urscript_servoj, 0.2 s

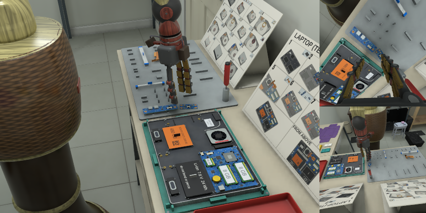R joints 6 19 50 95 2 10 31, 520 -48 934, 11 -1 -99, 62 78 7, 57. Torso joints 411. Camera 384 -1005 1539, 6 82 -56, 99 -10 -5
servoj([0.1025, 0.3347, 0.8650, 1.6518, 0.0303, 0.1708, 0.5460])
rq_move(145)
set_torso([0.411])

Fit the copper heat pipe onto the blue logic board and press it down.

servoj([-0.0377, 0.3263, 0.8568, 1.7070, -0.0155, 0.1067, 0.9361])
